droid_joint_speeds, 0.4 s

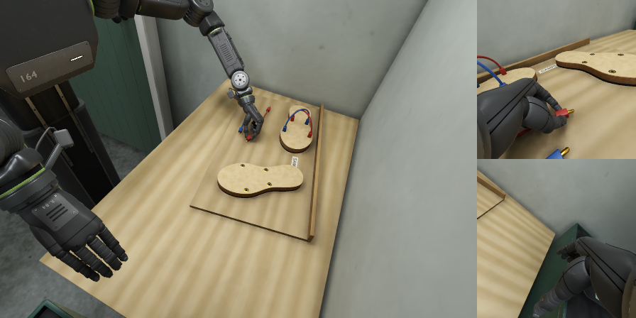R joints 92 62 -94 119 -123 69 -116, 522 -223 246, 0 0 -100, 100 0 0, 81, tips 13 -10 103, 18 89 104, 3 90 105, -11 90 102, -24 88 86. L joints 54 72 -93 87 137 -9 -21, 499 358 31, 5 -50 -86, -100 -8 -2, 1, tips 13 -31 104, 13 -51 105, 5 -37 59, -8 -34 53, -18 -33 48. Torso joints 774. Base. Camera 774 -258 638, -30 60 -74, 85 52 7

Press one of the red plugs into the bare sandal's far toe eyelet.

[0.00, 0.00, 0.00, 0.00, 0.00, 0.00, 0.00, 0.00, 0.000, 0.000, 0.000, 0.000, 0.000, 0.000, 0.000, 0.000, 0.000, 0.000, 0.000, 0.000, 0.000, 0.000, 0.000, 1.68, -0.38, -2.04, 0.35, -0.22, 0.74, 0.14, 1.00, 0.000, 0.000, 0.000, 0.001, 0.001, -0.002, 0.000, 0.000, -0.007, 0.000, 0.000, -0.003, 0.002, 0.000, -0.006, 0.001, 0.000, 0.000, 0.000]
